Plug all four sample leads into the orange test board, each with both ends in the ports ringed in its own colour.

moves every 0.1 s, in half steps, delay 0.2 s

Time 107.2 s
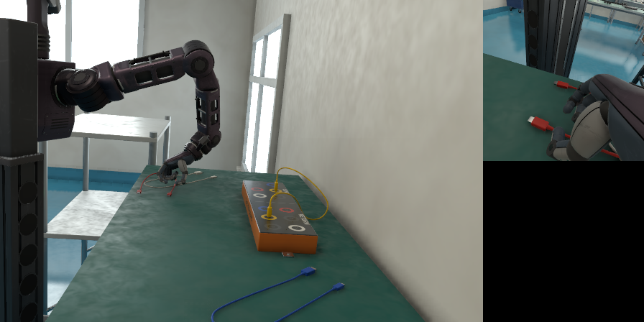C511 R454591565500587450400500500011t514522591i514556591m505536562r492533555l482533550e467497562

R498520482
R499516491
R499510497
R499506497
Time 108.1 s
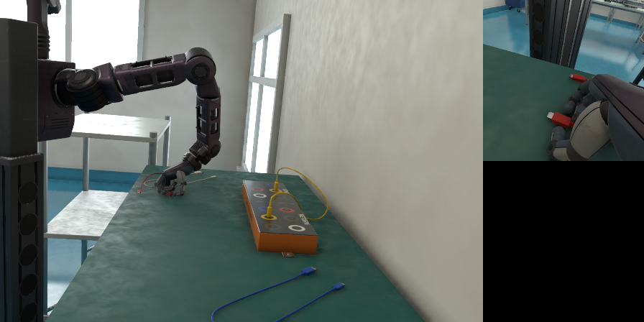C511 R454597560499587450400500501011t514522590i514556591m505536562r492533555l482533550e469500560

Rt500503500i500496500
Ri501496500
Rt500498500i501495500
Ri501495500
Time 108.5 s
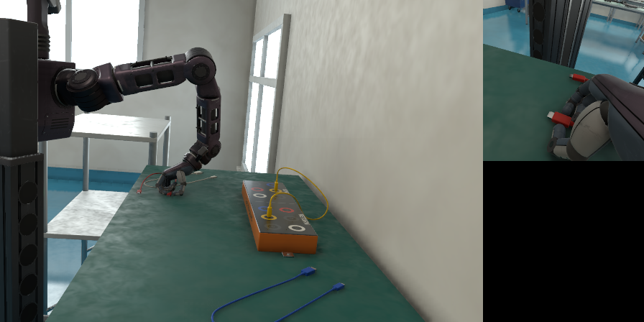C511 R454597560499587450400500501006t515526590i515552591m505536562r492533555l482533550e469500560

Ri500495500
Rt500505499i500496498
Rt502517492i503487490m500500498r500501498l501500499
Rt503526484i505480482m501500497r500500497l501500498
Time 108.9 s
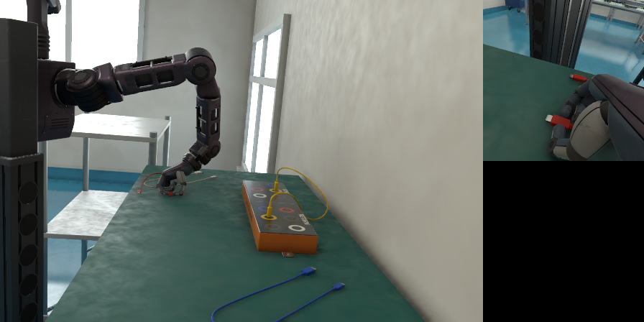C511 R454597560499587450400500501005t515524590i516547592m505536562r492533555l482533550e469500560

Rt503522487i505482485
Rt502518490i504485489m500500497r500500498l501500498
Rt501513493i503489492r500500498l501500498
Rm500500497r500500498
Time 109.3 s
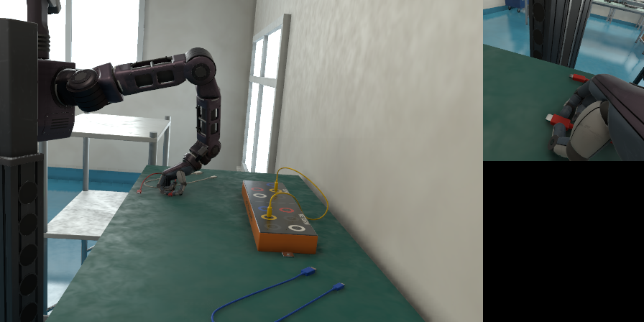C511 R454597560499587450400500501003t515526590i516547591m506536559r492534553l482533548e469500560

Rr500500498l500500498
Rt500512493m500500497r500500498l500500498
R497496501
R500474500r499501498
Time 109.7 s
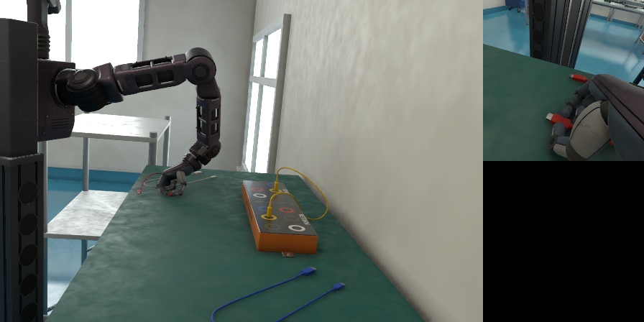C511 R454597560499587450400500501002t516527590i515547591m506536556r492533550l483533546e469500560

R504448499503502499500m500501499l500501499
R513434498513510498500
R520432497526516499500t501514493i503487492m500501499r500501499
R527442495530522498500t501517490i504485489l500501499
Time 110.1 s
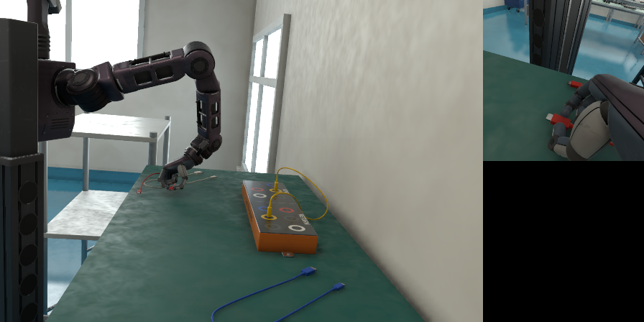C511 R455591560499587451400500502003t515527590i515547591m505537554r492534548l482533544e468496558

R530452494531526496500t501519489i504483487r500501499
R532462494532528494500t502522486i505480484r500501499
R536468496530526494500t503524484i506479482
R537472496531526492500t504526481i506477479l500501500
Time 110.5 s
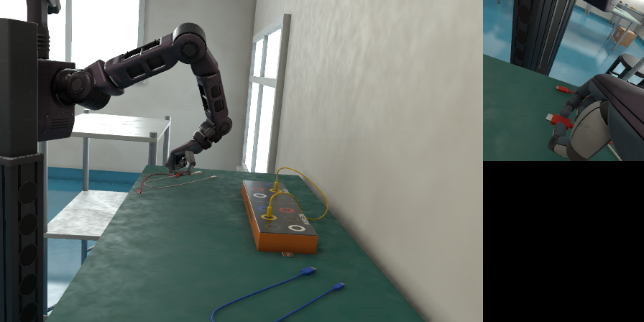C511 R461580559495596471402500518003t515527590i515547591m505537553r492535548l482534543e463486543

R537474496529526491500
R538476494527528489500t503527481i506475479
R540478495528528487500t503525483i506476481r500501499
R542482496529528485500t502521487i505479485m500501499l500500499
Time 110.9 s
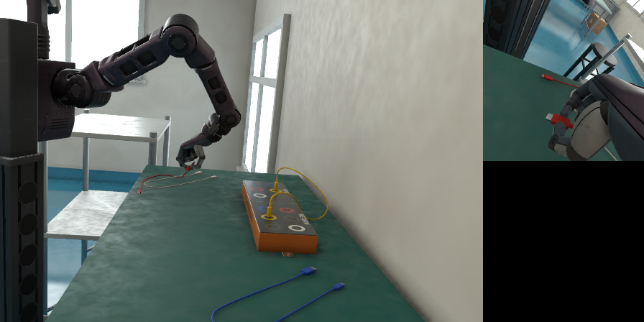C511 R469574559497600495408499538002t515528590i516548592m505537553r492536547l482535543e458482528

R539484497527526484500t503522485i505477482
R539484497525528483500
R541486498526528482500t502518489i504481486m500500499
R541488498524528481500t501514491i503484489
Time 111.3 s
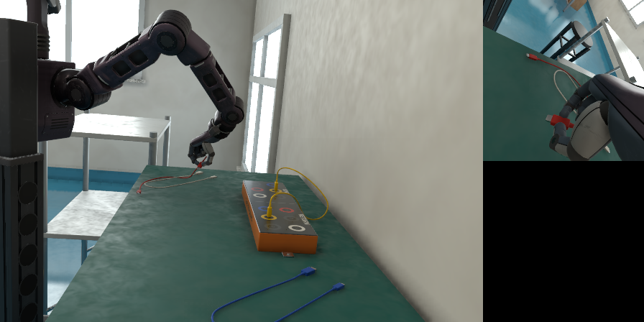C511 R477571559507599512415500553003t514528591i515548593m505538552r492536546l481535542e455482521

R541490498524528481500
R541490498523528478500m500500501
R542492500521528476500
R540492500519528477500
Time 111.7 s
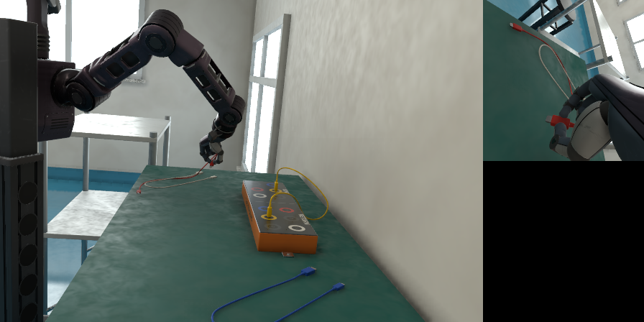C511 R487569558526593527429499570003t514527590i516547593m505538552r492536546l481535542e449484510

R540494500519528477500
R540496500518528474500
R542498502516530474500
R540498501516530474500
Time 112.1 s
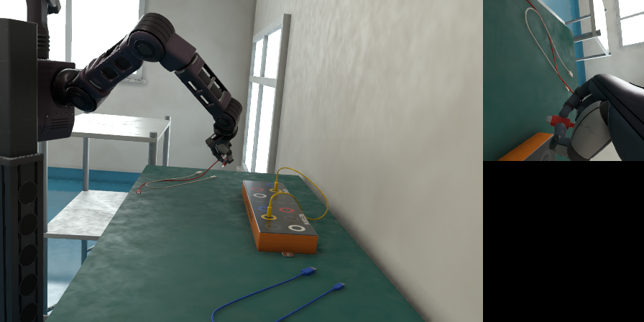C511 R495567558543585531442499581003t514527590i516547593m505538552r492536546l481535542e447487504

R540500501514530473500
R540502501512530472500
R539504503510530472500
R538506505508530471500t502516491i503484488l500500501
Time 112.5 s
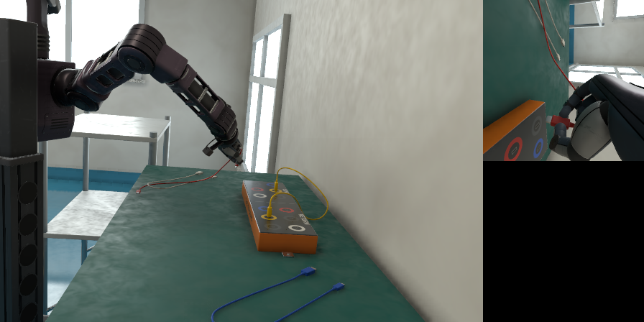C511 R504567558563572528460499591003t514527590i516547593m505538552r492536546l481535542e443494496

R538508505508530471500t502515492i503485489
R539514503505530474500
R538522505503530480500
R534536506500524487500t503517491i504484488
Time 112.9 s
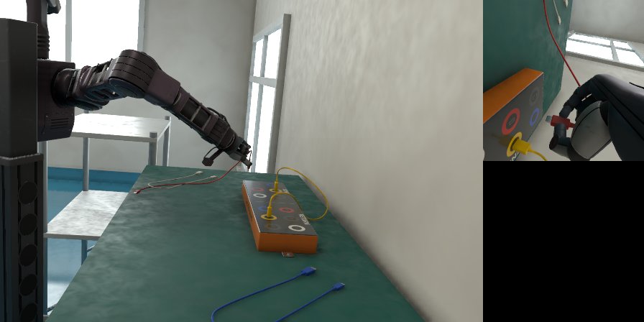C511 R513568558581556518479499598003t514527590i516547593m505538552r492536546l481535543e441508489

R526544505500514494500t503519489i504481486
R514532503i504482486
Rt503516492i504484489
R499500502t502515492i503485489
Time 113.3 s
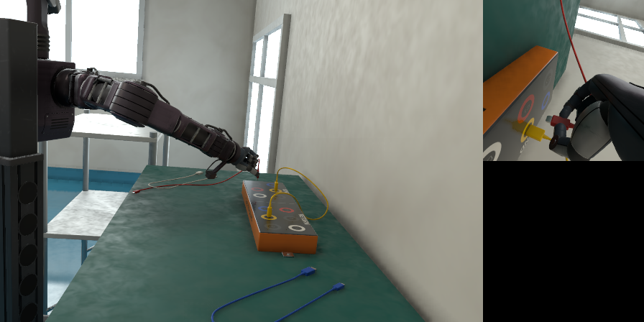C511 R520576558587550506493500600003t514527591i516547593m505538552r492537546l481535543e442526488

hold
hold
hold
hold
